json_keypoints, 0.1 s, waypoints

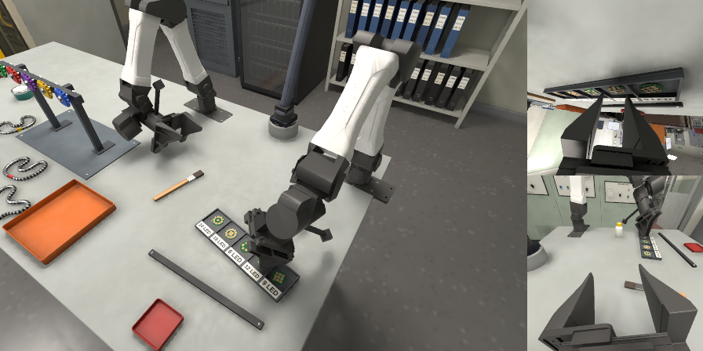R 283 -128 107, -3 98 -21, 97 9 24, 75. L 430 245 22, 45 -46 -77, 71 70 0, 36. Camera 686 440 594, -56 -43 -71, -61 80 0
{"right": {"points": [287.0, -245.2, 132.3, 237.2, -132.0, 95.3, 328.9, -123.9, 118.5]}, "left": {"points": [376.0, 299.9, 113.9, 449.8, 264.1, 21.9, 410.3, 225.1, 22.2]}}

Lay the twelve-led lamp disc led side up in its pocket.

{"right": {"points": [286.8, -245.0, 132.3, 237.0, -131.9, 95.2, 328.7, -123.7, 118.5]}, "left": {"points": [361.6, 302.6, 157.3, 442.3, 270.7, 69.9, 404.9, 230.0, 67.8]}}
